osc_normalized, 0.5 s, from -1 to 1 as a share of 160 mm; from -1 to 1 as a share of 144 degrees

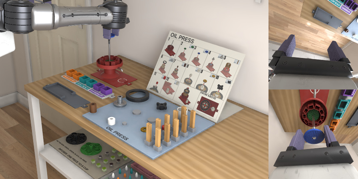R 638 -247 224, -1 4 -100, -100 9 1, 57. L 379 -30 387, 0 0 -100, -12 -99 0, 94. Base. Camera -989 -1202 837, 80 41 -44, 46 -89 1

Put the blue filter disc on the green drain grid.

[-0.003, -0.009, -0.254, 0.122, -0.014, 0.000, -0.18, 0.000, 0.000, 0.000, 0.000, 0.000, 0.000, -1.00, 0.000, 0.000, 0.000]
